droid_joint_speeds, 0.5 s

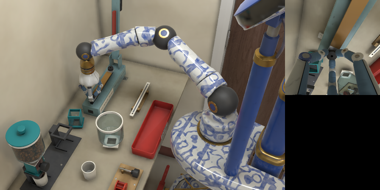R joints 23 67 67 71 -59 77 -146, 628 87 888, -1 1 -100, -99 -10 1, 21, tips 0 -20 147, 15 9 145, -16 8 145. Torso joints 514. Base. Camera -165 931 2022, 37 -60 -71, -85 -52 -1

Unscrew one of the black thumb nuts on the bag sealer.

[0.01, 0.00, 0.00, 0.01, 0.00, -0.01, -0.01, 0.84, 0.000, -0.041, 0.019, 0.039, 0.031, 0.028, -0.044, 0.026, 0.026, 0.000, 0.000, 0.000, 0.000]
